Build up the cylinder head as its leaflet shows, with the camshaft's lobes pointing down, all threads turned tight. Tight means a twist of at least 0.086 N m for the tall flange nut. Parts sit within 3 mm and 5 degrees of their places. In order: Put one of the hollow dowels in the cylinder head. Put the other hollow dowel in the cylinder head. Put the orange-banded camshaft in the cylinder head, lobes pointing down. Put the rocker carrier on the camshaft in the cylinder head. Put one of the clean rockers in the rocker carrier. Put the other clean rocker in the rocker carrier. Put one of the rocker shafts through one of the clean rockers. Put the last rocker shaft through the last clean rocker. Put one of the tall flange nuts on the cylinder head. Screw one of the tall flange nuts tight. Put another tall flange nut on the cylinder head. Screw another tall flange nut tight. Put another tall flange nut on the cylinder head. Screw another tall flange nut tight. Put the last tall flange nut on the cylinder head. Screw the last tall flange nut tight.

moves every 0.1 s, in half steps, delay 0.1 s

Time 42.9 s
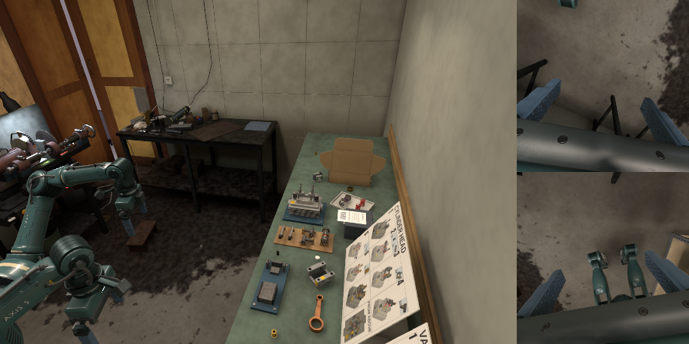C531 R406655347501600500502500400110e356623295 L385666446500600500498500600110e312626455

hold
R500496500 L500496500
R500488500e500488500 L500488500e500488500
R500478500e501476498 L500478500e500476500
R500468500e501466498 L500470500e499466502
R500460500e500460500 L500460500e500460500
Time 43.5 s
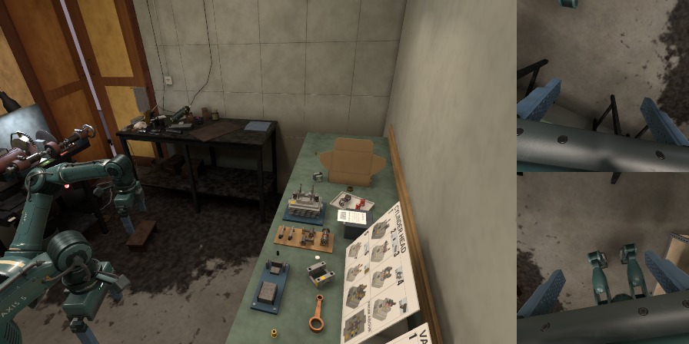C531 R406649347501600500502500400110e356619295 L385660446500600500498500600110e312621454

R500452500e499458504 L500452500e501456498
R500450500e498460506 L500450500e501456496
R500456500e499460502 L500456500e501460498
R500460500e500460500 L500460500e500460500
R500460500e500460500 L500460500e500460500
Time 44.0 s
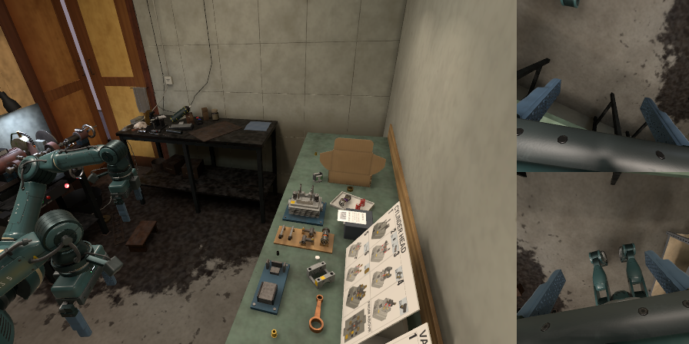C531 R406637347501600500502500400110e356607296 L385648446500600500498500600110e312610454

R500460500e500460500 L500458500e500460500
R500458500e500460500 L500458500e500460500
R500460500e500460500 L500462500e499460502
R500462500e500460500 L500462500e500460500
R500462500e500460500 L500460500e500460500
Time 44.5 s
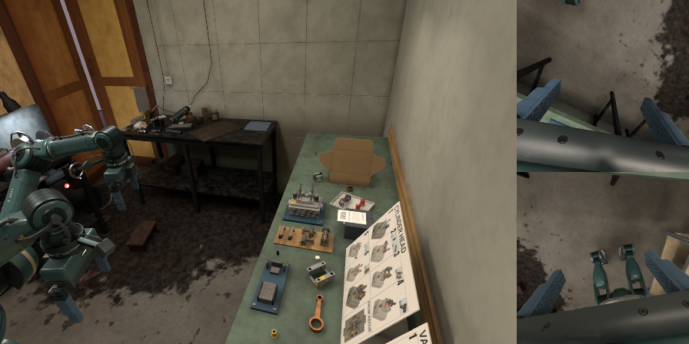C531 R406626347501600500502500400110e356596296 L385637446500600500498500600110e312598454

R500460500e500460500 L500460500e500460500
R500460500e500460500 L500460500e500460500
R500462500e501460498 L500462500e500462500
R500462500e500460500 L500462500e500462500
R500462500e500460500 L500462500e500462500
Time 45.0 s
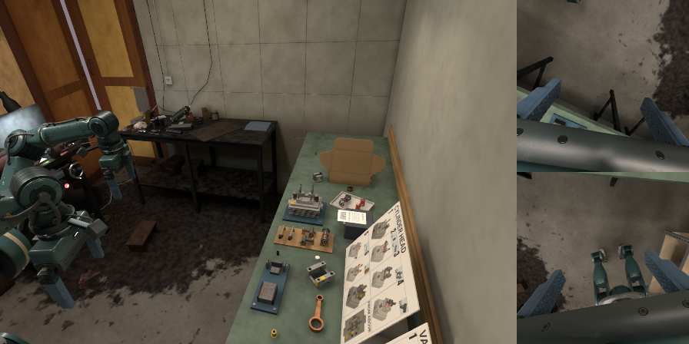C531 R406615347501600500502500400110e356585296 L385625446500600500498500600110e312587454

R500462500e500462500 L500462500e500462500
R500462500e500462500 L500462500e500462500
R500466500e501462496 L500468500e499462502
R500478500e502464492 L500478500e499468504
R500490500e502478494 L500490500e499482504
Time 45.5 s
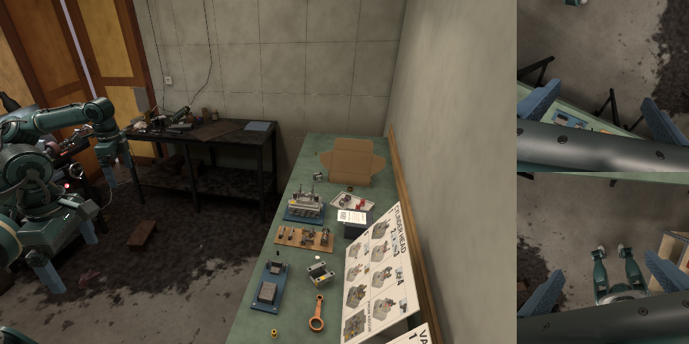C531 R406606347501600500502500400110e356574295 L385616446500600500498500600110e312577454

hold
hold
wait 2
R500498500 L500498500
hold
L497500503500498500500
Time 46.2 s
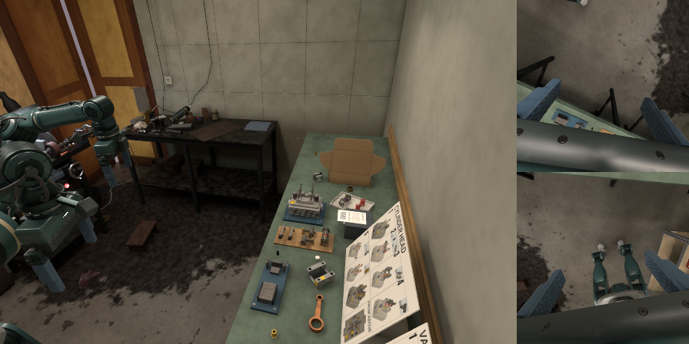C531 R406605347501600500502500400110e356574295 L385616446500600500498500600110e312576455

L494502509498496499500
L488504515498492499500
L482506522496490499500
L477510525496488499500
L474514526494486498500e469516517
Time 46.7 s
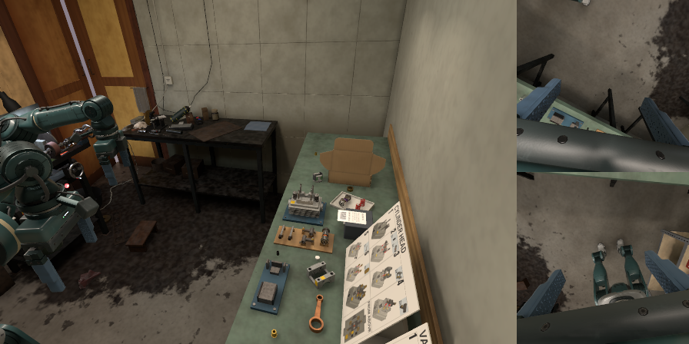C531 R406605347501600500502500400110e356574295 L381617450501600497491503600110e307580458

L472518528492484498500e464520517
L470522529492484498500
L468528527490482499500
L469536523487482501500
L470542519487482501500
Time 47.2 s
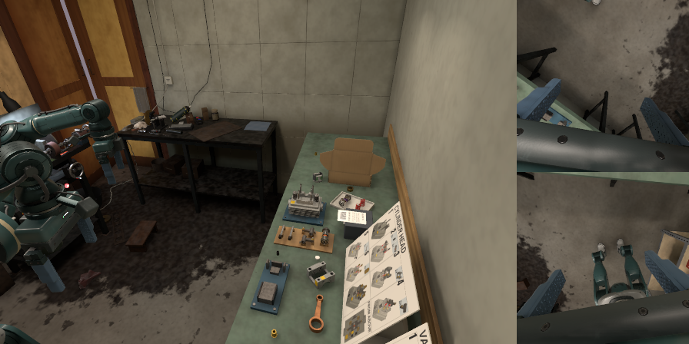C531 R406605347501600500502500400110e356574295 L373624457503599489476511596110e297589465

L472546511487484501500
L475550502485486502500
L481554493483488502500e481560526
L488556482483492502500e490570528
L493556471484494504500e500568525
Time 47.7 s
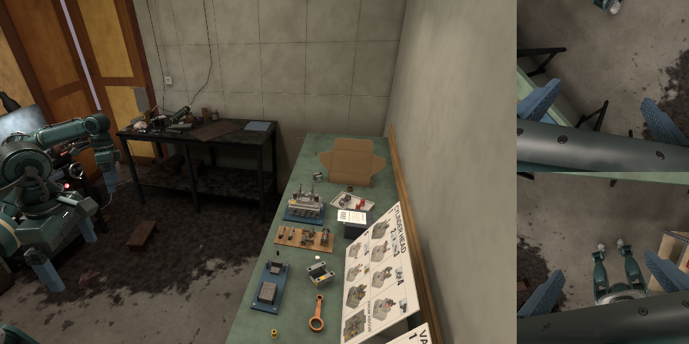C531 R406605347501600500502500400110e356574295 L367638458505597475463525589110e291605472

L498552460484498504500e509566521
L505550452486502505500e518566519
L509544442488504505500e529562516
L512540433491506504500e534558513
L511532426493510502500e541552511
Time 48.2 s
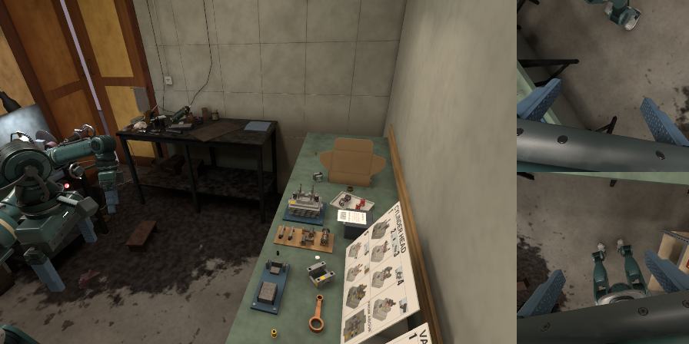C531 R406605347501600500502500400110e356574295 L368652444501593463462535586110e296622477

L512524424495514503500e550542505
L510518424499514502500
L506516423502514501500e558526499
Re501498498 L503510426506516500500e559514495
Re499500502 L502506430509516498500e560502491
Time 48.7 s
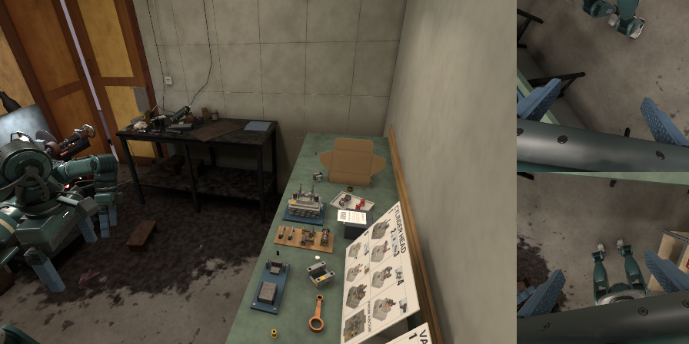C531 R406605347501600500502500400110e356573295 L370658423494592462473535589110e311631477

Re499502502 L498502431513518497500e565492488
L495500441513516497500e555486486
L492500450514514495500e549482486
L490500458516512494500e543478487
L491502464516510494500e540470484
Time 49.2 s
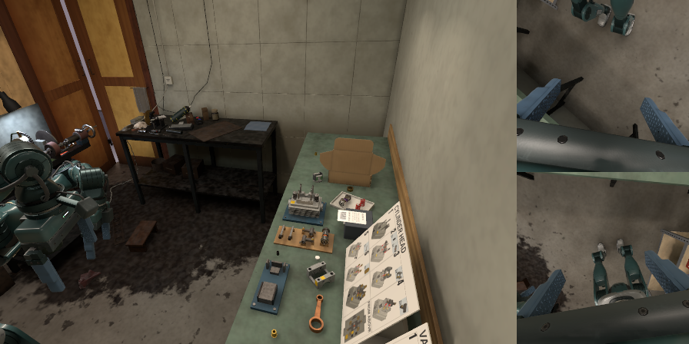C531 R406605347501600500502500400110e356573295 L369658407493597476487523596110e327627474

L491500471516510494500e536468483
L491500479516508494500e529470485
L491500485516506494500e524472486
L493500488514504495500e520474489
L494500490512504495500e515476490
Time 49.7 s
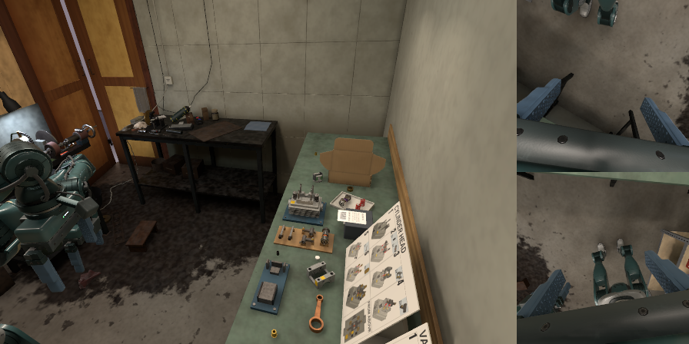C531 R406605347501600500502500400110e356574295 L367658400497600492496508600110e335619470

L495500495509504496500e511480490
L495500497507502498500
L497500497505502497500
hold
L500500500
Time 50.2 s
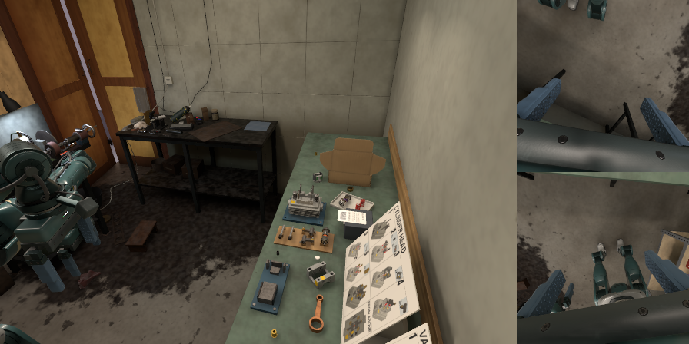C531 R406605347501600500502500400110e356574295 L366659399500600500499500600110e337615468

hold
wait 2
B501501500
B502503499
B503505499
B504507499
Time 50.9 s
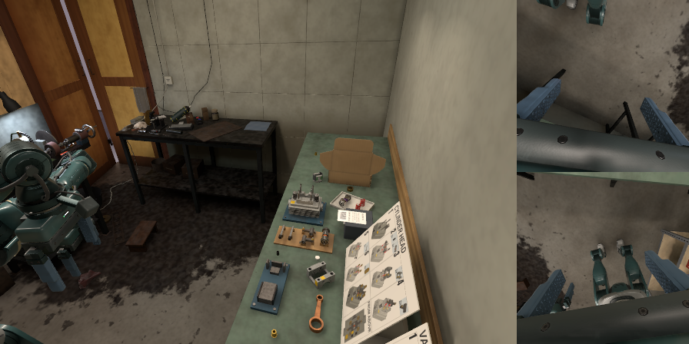C531 R406605348501600500502500400110e357574296 L366659400500600499499501600110e338615469

B505509498
B505510498
B506511498
B508513498
B509515497
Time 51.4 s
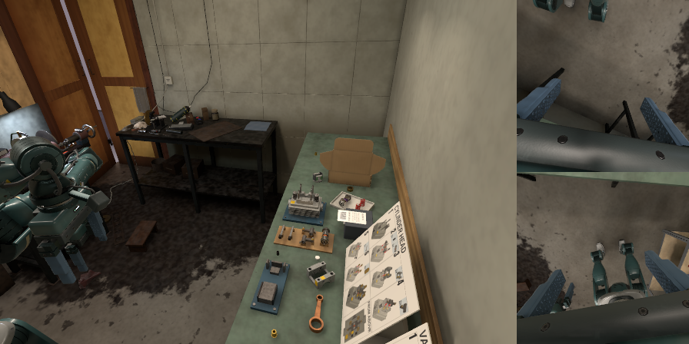C531 R409605352501600500501500400110e360574301 L369658404500600499499501600110e342615475

B509516496
B510518496
B511520496
B512521496
B513522496
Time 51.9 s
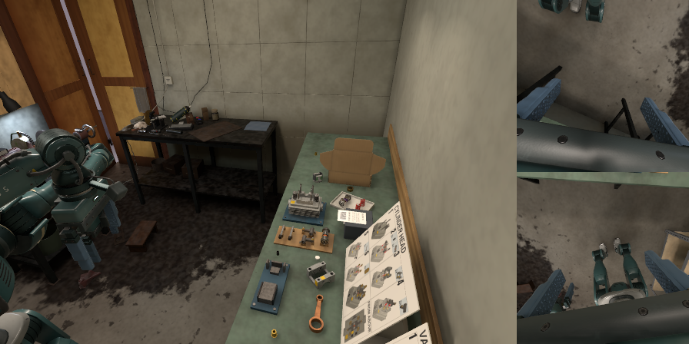C531 R416605362501600500499500400110e365574311 L377659415500600499501501600110e350615484

B514523496
B515525495
B515527495
B516528494
B517529494
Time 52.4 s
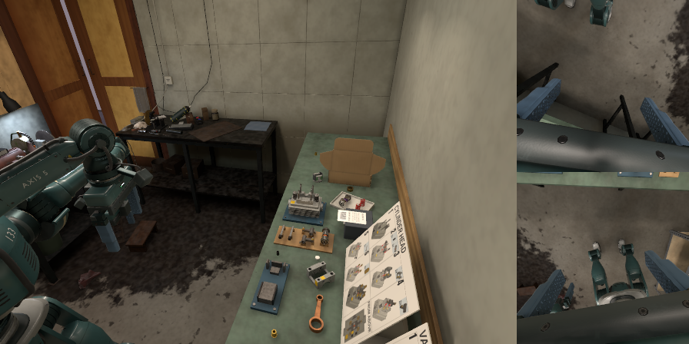C531 R424605374501600500497500400110e372574324 L386659427500600499503501600110e361615498

B517530494
B518530494
B519532494
B519533494
B519534493
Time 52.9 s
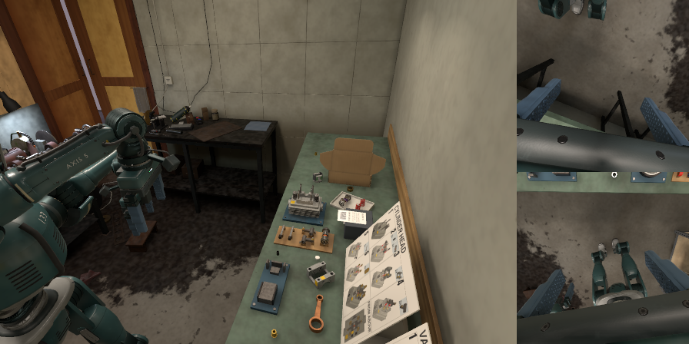C531 R434605386501600500495500400110e382574339 L397658441500600500505500600110e375615513

B521535493
B521536493
B521536493
B521537492
B522538492
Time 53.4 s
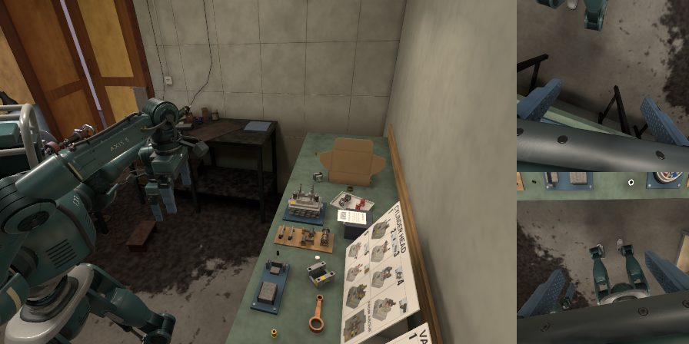C531 R447605404501600500492500400110e393574357 L413658460500600499508501600110e391615531

B523538493
B523538493
B523539492
B523540492
B523539492
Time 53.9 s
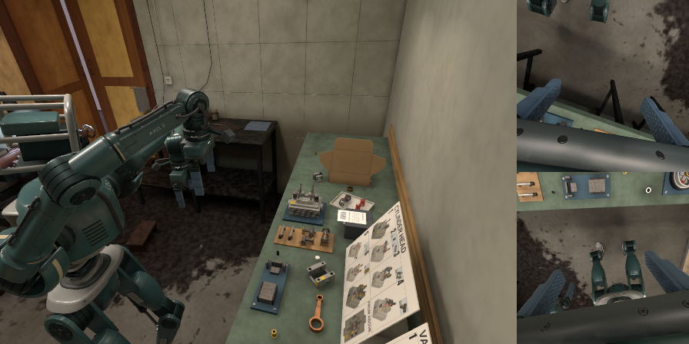C531 R460605419501600500489500401110e406574376 L427658476500600500511500599110e409615550

B523539492
B523540492
B523540492
B523540492
B523540492
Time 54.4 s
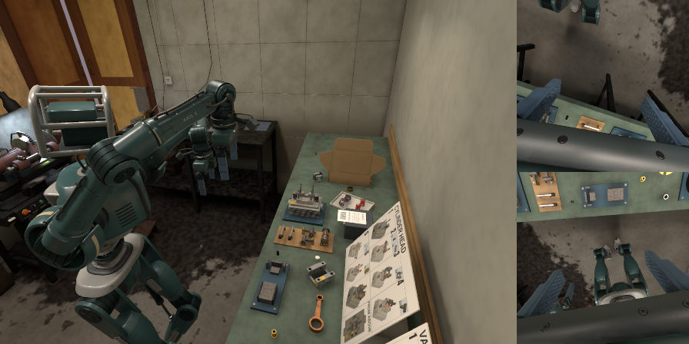C531 R475605437501600500486500401110e420574395 L444659494500600499514501599110e428615568

B523540492
B523539492
B523538493
B523538493
B522538492
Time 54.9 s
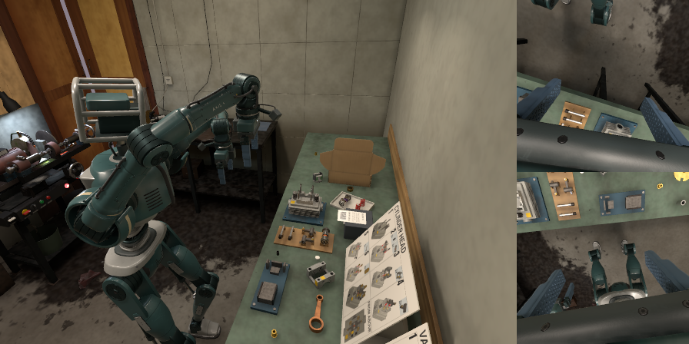C531 R491605453501600500483500401110e434574413 L461659511500600499517501599110e448615586

B521538492
B521537493
B521536493
B521536493
B520535493
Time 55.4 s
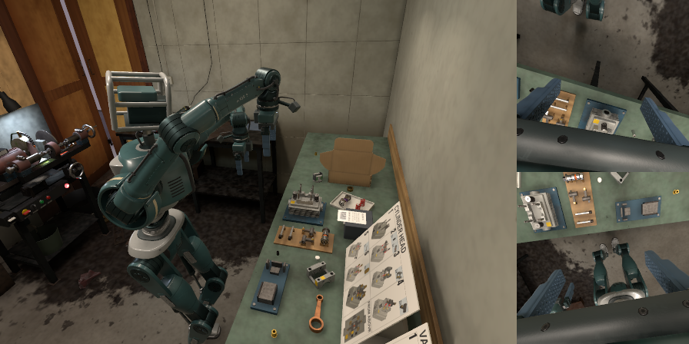C531 R506605468501600500481500402110e448574429 L478659527500600499520501598110e466615602

B520534493
B519532494
B518531494
B518531494
B518530494
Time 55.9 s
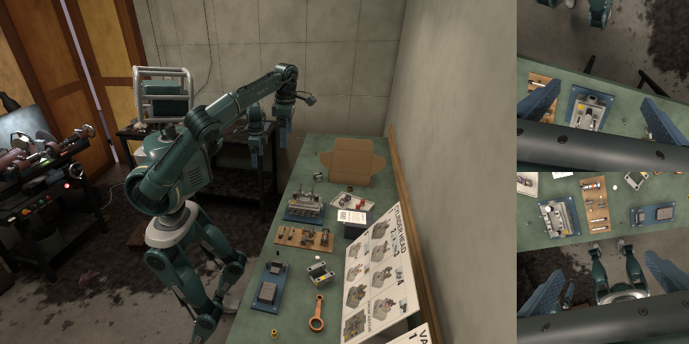C531 R519605481501600500478500402110e460574444 L493659541500600499522501598110e483615616

B517528494
B515527494
B515526495
B514525496
B514524496
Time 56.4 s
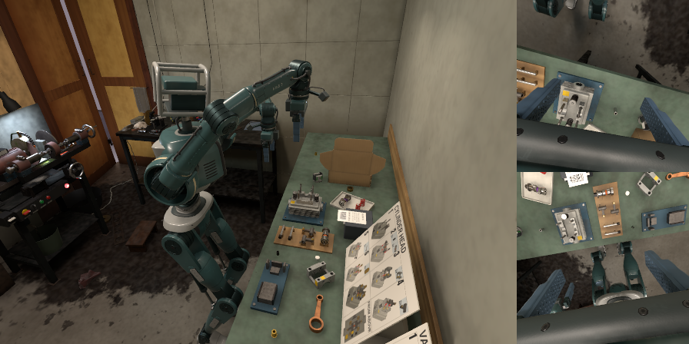C531 R531605492501600500476500403110e471574455 L506658552500600499524501597110e497615627

B513522495
B512520495
B511519496
B510517497
B509516497
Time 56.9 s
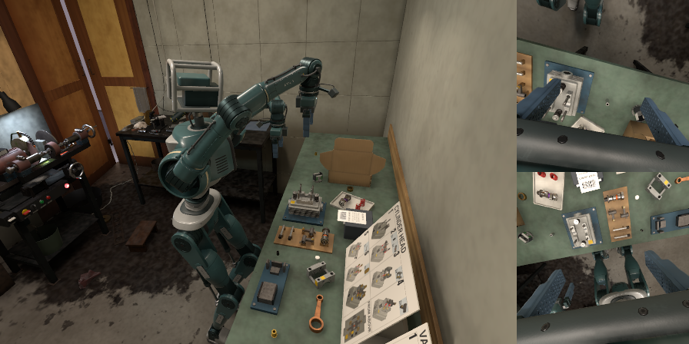C531 R541605500501600500474500403110e479574463 L517659561500600499526501597110e508615635

B508514497
B507513498
B506511498
B506510498
B505508498
